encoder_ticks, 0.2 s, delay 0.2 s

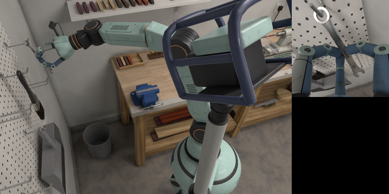R joints -1 14 84 77 40 60, 670 162 1387, 71 63 -31, 15 -57 -81, 8, tips 0 -7 132, 17 11 132, -7 4 131. Torso joints 314. Camera -23 635 1935, 29 -63 -72, -90 -44 1
2042,2206,3006,2923,2498,2727,8,0,-7,132,17,11,132,-7,4,131,314

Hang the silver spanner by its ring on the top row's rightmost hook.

2021,2253,3054,3271,2511,2411,0,0,-5,130,13,7,130,-4,2,129,314
